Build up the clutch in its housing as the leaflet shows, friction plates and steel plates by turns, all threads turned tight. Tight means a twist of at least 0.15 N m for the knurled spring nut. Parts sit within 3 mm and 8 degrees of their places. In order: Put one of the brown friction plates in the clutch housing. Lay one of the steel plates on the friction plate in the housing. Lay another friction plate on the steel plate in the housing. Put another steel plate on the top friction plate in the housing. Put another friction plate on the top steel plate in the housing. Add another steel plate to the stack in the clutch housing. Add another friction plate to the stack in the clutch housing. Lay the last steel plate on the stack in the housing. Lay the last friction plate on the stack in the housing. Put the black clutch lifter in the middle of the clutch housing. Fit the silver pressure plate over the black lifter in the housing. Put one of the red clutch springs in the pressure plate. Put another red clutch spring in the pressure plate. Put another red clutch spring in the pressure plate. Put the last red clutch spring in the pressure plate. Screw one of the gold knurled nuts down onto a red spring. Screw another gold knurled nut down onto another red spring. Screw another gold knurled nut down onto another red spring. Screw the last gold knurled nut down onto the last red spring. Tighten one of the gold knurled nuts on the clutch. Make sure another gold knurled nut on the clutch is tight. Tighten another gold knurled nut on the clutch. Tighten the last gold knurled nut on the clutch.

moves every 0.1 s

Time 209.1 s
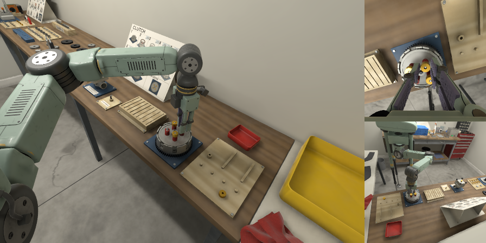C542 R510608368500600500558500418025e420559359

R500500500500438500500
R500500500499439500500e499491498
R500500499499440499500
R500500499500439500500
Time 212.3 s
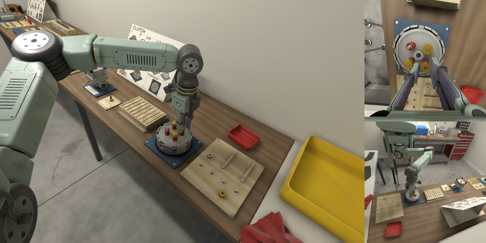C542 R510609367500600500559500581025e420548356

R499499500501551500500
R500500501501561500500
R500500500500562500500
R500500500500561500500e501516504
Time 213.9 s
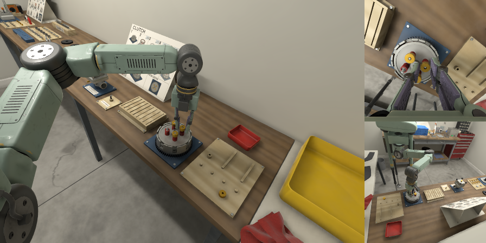C542 R510609367500600500600500493025e420554358

R500500499500438500500
R501500499500438499500
R500500500500446500491
R500499500500489500500
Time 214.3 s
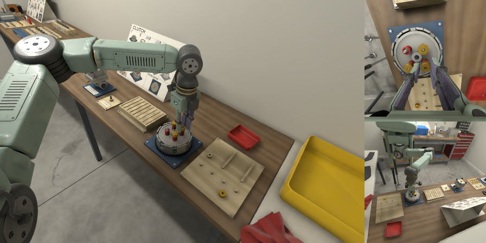C542 R510609367500600501571500571022e420549357

R500500500500533500500
R500500500500557500500
R500500501500562500500
R500500501500560500500
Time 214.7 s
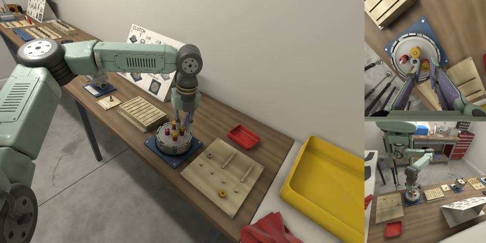C542 R509609367500600500599500514020e419553358

R501500501500561500500
R501500500500561500500
R501500500500562500500
R501500500501561500500e501514503
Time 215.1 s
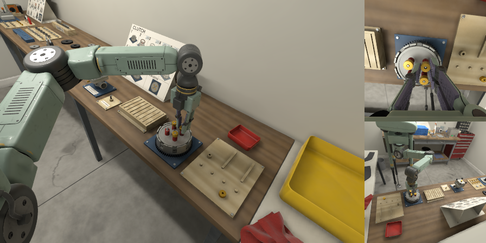C542 R509609368500600500573500432020e420558359

R501500500501553500510
R501500500500513500505
R501500500499467499500
R500500500500443499500
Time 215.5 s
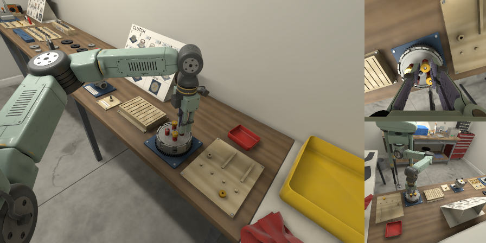C542 R510609368500600500557500418025e420560359

R499500500500438500500
R499500499499439500500
R500500499499439500500
R500500500500438500500
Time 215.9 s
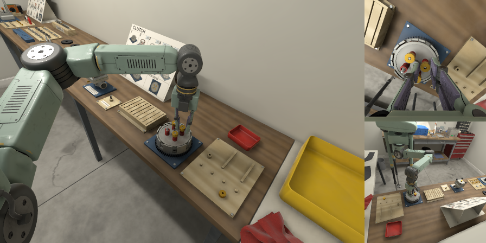C542 R510609367500600500600500494025e420554358

R500500500500439500500e499489497
R500500500500438500500
R500500499500447500491
R501499500500490500500
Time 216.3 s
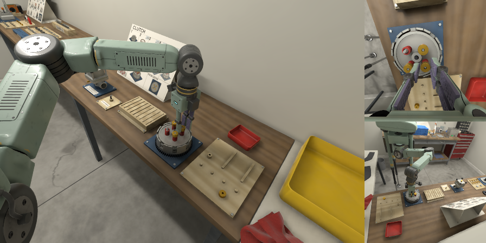C542 R510609367500600500570500571024e420549357

R500500500500534500500
R500500500500556500500
R500500500500561500500
R500500500500562500500e500517504
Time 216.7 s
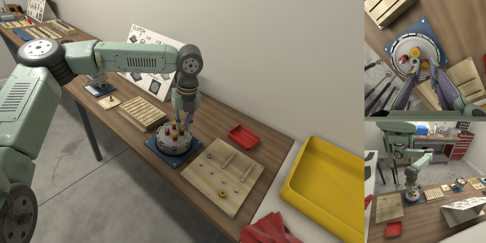C542 R510609367500600500599500513020e420553358

R500500501500561500500
R500500501500561500500
R501500501500561500500
R501500501500562500500
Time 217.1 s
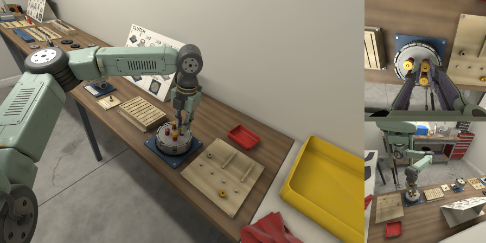C542 R510609367500600500573500432020e420558359

R501500500500553499510
R501500500500513499505
R500500500500467500500
R499500500500444500500
